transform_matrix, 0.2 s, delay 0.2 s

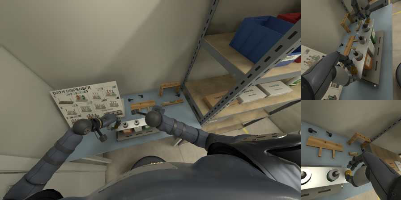R 397 -113 158, 0 0 -100, 86 -51 0, 19, tips 15 30 124, 24 63 125, 6 64 125, -10 40 66, -21 39 59. L 401 148 138, 0 -1 -100, -66 75 0, 21, tips 15 -30 125, 24 -68 126, 6 -64 125, -10 -40 65, -22 -40 58. Base. Camera 121 -17 763, 56 -13 -82, -23 -97 0
right matrix: 0.510 0.860 0.003 0.397 0.860 -0.510 -0.001 -0.113 0.001 0.003 -1.000 0.158; gripper: 0.019; thumb: 0.015 0.030 0.124; index: 0.024 0.063 0.125; middle: 0.006 0.064 0.125; ring: -0.010 0.040 0.066; little: -0.021 0.039 0.059
left matrix: -0.748 -0.664 -0.002 0.401 -0.664 0.748 -0.007 0.148 0.006 -0.003 -1.000 0.138; gripper: 0.021; thumb: 0.015 -0.030 0.125; index: 0.024 -0.068 0.126; middle: 0.006 -0.064 0.125; ring: -0.010 -0.040 0.065; little: -0.022 -0.040 0.058
base: 0.000 0.000 0.000

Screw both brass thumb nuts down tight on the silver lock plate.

right matrix: 0.511 0.860 0.003 0.397 0.860 -0.511 -0.001 -0.113 0.001 0.003 -1.000 0.175; gripper: 0.018; index: 0.024 0.063 0.126; middle: 0.006 0.063 0.125; little: -0.021 0.040 0.059
left matrix: -0.748 -0.664 -0.003 0.400 -0.664 0.748 -0.006 0.148 0.006 -0.003 -1.000 0.138; gripper: 0.018; thumb: 0.016 -0.032 0.124; index: 0.024 -0.064 0.126; middle: 0.006 -0.063 0.125; little: -0.021 -0.040 0.058
